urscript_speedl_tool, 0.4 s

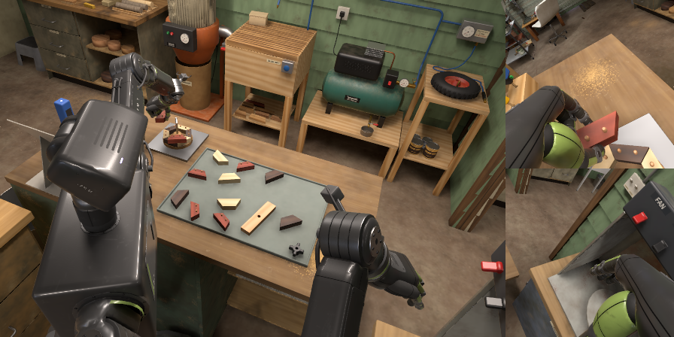R 251 561 313, 0 100 0, 98 0 19, 96, tips 15 -12 123, 21 106 124, 4 106 125, -13 107 122, -28 104 102. L -319 868 1248, 8 98 20, 93 0 -37, 13, tips 15 -28 124, 15 -67 125, 7 -45 63, -10 -43 56, -22 -41 51. Base. Camera 991, 5 67 74, 100 -7 0

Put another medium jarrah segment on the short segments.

speedl(in_tool([-0.001, 0.001, 0.000, 0.00, 0.00, 0.00]), a=5) # right
rq_move(0) # right
set_thumb([0.000, 0.000, 0.000]) # right
set_index([0.000, 0.000, 0.000]) # right
set_middle([0.000, 0.000, 0.000]) # right
set_ring([0.000, 0.000, 0.000]) # right
set_little([0.000, 0.000, 0.000]) # right
speedl(in_tool([-0.016, 0.001, 0.063, 0.00, 0.00, 0.00]), a=5) # left
rq_move(255) # left
set_thumb([0.000, 0.000, 0.000]) # left
set_index([0.000, 0.000, 0.000]) # left
set_middle([0.000, 0.000, 0.000]) # left
set_ring([0.000, 0.000, 0.000]) # left
set_little([0.000, 0.000, 0.000]) # left
set_base([0.000, 0.000, 0.000])
